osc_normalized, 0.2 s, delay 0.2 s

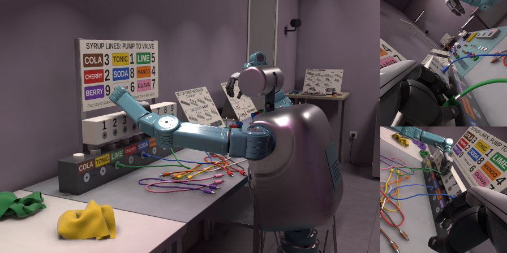R 423 -372 288, 9 17 -98, 58 79 19, 25, tips 15 27 125, 24 66 125, 6 67 125. L 662 67 197, 7 -42 -90, -1 91 -42, 14, tips 19 -32 124, 24 -61 126, 6 -61 125. Base. Camera -337 1628 520, 44 -88 -18, -89 -45 0

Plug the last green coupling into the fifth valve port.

[0.000, 0.000, 0.000, 0.000, 0.000, 0.000, 0.49, 0.000, 0.000, 0.000, 0.000, 0.000, 0.000, 0.000, 0.000, 0.000, -0.026, -0.001, -0.005, 0.004, -0.026, -0.001, 0.64, 0.000, 0.000, 0.000, 0.000, 0.000, 0.000, 0.000, 0.000, 0.000, 0.000, 0.000, 0.000]
